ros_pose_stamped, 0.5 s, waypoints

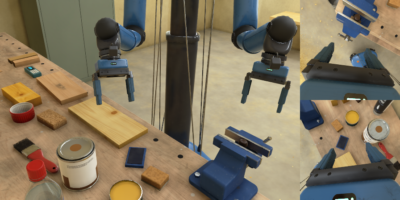R 573 -249 199, 54 15 -83, 45 -88 13, 94. L 575 200 196, 26 -14 -96, -48 -88 0, 94. Camera 1319 -108 633, -86 -4 -50, -4 100 0
right_pose: {position: {x: 0.5728, y: -0.2491, z: 0.1986}, orientation: {x: -0.925, y: -0.241, z: -0.293, w: 0.006}}
right_gripper: {position: 0.0940}
left_pose: {position: {x: 0.5751, y: 0.1997, z: 0.1964}, orientation: {x: 0.958, y: -0.246, z: 0.146, w: 0.036}}
left_gripper: {position: 0.0940}

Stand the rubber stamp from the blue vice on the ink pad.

right_pose: {position: {x: 0.5679, y: -0.2756, z: 0.2035}, orientation: {x: -0.926, y: -0.230, z: -0.297, w: -0.027}}
left_pose: {position: {x: 0.5927, y: 0.1793, z: 0.1982}, orientation: {x: 0.954, y: -0.271, z: 0.130, w: 0.001}}
left_gripper: {position: 0.0540}
